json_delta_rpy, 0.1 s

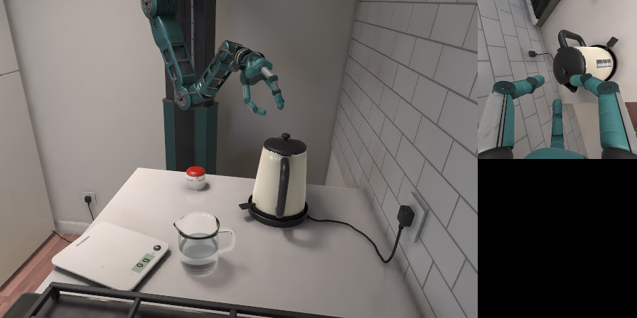R 292 523 311, 32 66 -68, -52 -48 -71, 49, tips 0 -33 152, 28 16 152, -28 16 152. Camera 1163 797 575, -83 -35 -43, -41 91 5

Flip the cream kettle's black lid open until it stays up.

{"arm": {"position": {"x": 2.7, "y": -1.0, "z": -1.9}, "rotation": {"roll": -0.4, "pitch": -1.6, "yaw": 0.9}, "grip": 0.34}}
